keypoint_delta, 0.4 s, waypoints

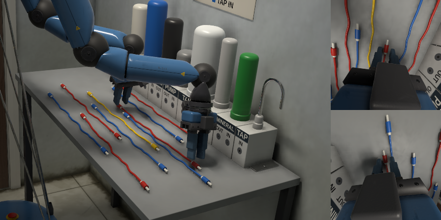R 145 646 1253, 0 95 -30, -83 -16 -53, 24. L -101 649 1632, -14 97 22, 84 0 54, 24. Base. Camera 684, 3 38 92, 100 -9 0

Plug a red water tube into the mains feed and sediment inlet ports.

R500519500480497488520505513 L501519500480501488520501513 B500500500
